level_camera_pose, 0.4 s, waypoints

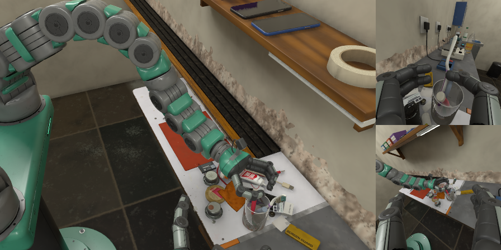R 52 459 272, 41 30 86, 82 28 -49, 126, tips 0 -75 146, 12 74 147, -12 74 147. L 199 636 483, 68 12 -72, -72 -5 -69, 24, tips 0 21 130, 12 -20 131, -12 -20 131. Camera 761, 0 65 76, 100 0 0
R513615318541530586582528451126t500500500i500500500m500500500 L550659371568512428428495431024t500500500i500500500m500500500

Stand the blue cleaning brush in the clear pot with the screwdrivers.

L538657395556554437427495432025
